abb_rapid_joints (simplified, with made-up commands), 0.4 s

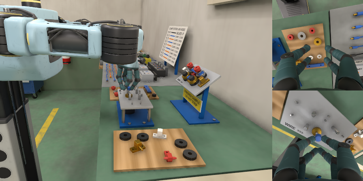R joints 87 18 -87 100 93 -99 137, 391 -17 138, -11 -9 -99, 58 -82 1, 12, tips 18 -12 130, 19 16 131, -19 6 131, -19 -4 131. L joints 88 77 -88 119 90 -91 -57, 406 314 137, 0 0 -100, 16 99 0, 36, tips 19 26 131, 19 -26 131, -19 -26 131, -19 26 131. Torso joints 728. Base. Camera 308 -759 392, 16 93 -34, 99 -16 3
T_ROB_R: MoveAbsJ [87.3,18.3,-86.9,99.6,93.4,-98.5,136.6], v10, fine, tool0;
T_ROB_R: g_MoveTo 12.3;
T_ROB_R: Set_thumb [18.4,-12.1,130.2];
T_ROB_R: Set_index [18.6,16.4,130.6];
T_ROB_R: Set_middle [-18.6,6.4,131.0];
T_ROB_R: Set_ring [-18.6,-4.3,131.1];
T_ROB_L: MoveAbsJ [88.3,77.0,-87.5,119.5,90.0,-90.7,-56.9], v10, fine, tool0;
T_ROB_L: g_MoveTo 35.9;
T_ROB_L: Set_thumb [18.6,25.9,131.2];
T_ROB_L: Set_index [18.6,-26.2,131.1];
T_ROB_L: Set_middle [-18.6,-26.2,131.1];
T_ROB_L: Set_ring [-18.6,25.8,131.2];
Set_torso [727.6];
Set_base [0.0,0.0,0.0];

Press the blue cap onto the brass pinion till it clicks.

T_ROB_R: MoveAbsJ [86.3,18.0,-87.6,99.5,92.4,-97.3,136.9], v30, fine, tool0;
T_ROB_R: g_MoveTo 0.0;
T_ROB_R: Set_thumb [18.4,-3.3,126.6];
T_ROB_R: Set_index [18.6,0.4,124.3];
T_ROB_R: Set_middle [-18.6,-10.6,122.4];
T_ROB_R: Set_ring [-18.6,12.6,121.6];
T_ROB_L: MoveAbsJ [88.3,77.0,-87.5,119.5,90.1,-90.7,-57.0], v10, fine, tool0;
T_ROB_L: g_MoveTo 35.7;
T_ROB_L: Set_thumb [18.6,25.4,131.3];
T_ROB_L: Set_index [18.6,-25.8,131.5];
T_ROB_L: Set_middle [-18.6,-25.8,131.5];
T_ROB_L: Set_ring [-18.6,25.8,131.4];
Set_base [-0.1,-0.1,0.0];
